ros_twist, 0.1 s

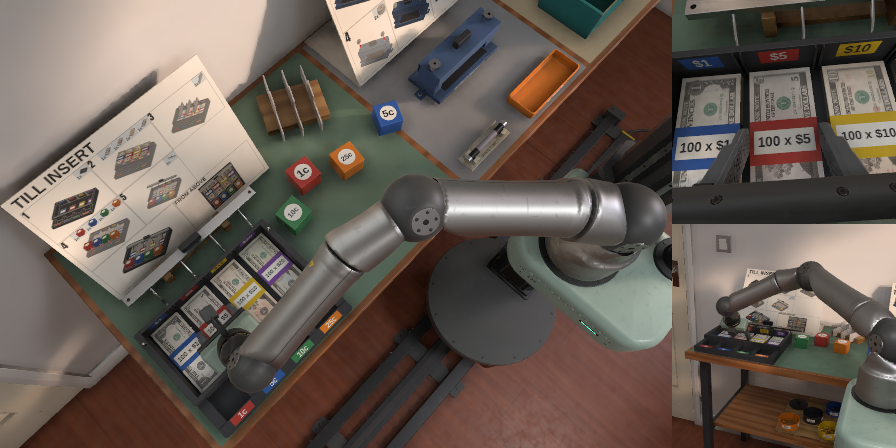R 643 -412 23, 1 -62 -78, -100 -1 0, 66. Base. Camera 590 -143 1038, -24 -23 -94, -70 71 1

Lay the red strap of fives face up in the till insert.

twist: {linear: {x: 0.000, y: 0.000, z: 0.000}, angular: {x: 0.00, y: 0.00, z: 0.00}}
gripper: {position: 0.069}
cmd_vel: {linear: {x: 0.000, y: 0.000}, angular: {z: 0.00}}
